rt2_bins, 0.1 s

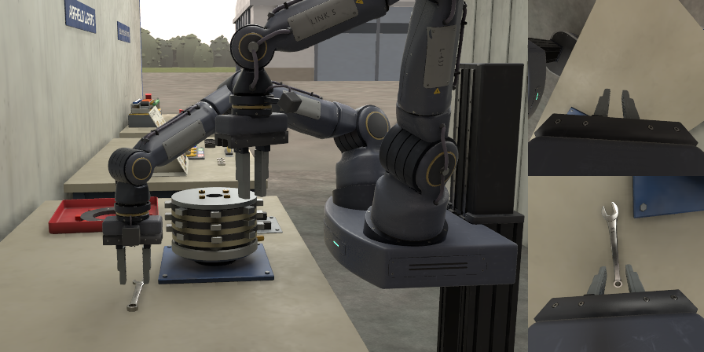R 592 91 867, 0 0 -100, -100 2 0, 34. L 378 320 1087, 0 0 -100, 86 51 0, 21. Base. Camera 464 1305 1289, -10 -98 -18, -99 11 0

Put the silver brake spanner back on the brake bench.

0 128 128 146 128 128 128 176 128 128 128 128 128 128 206 128 128 128
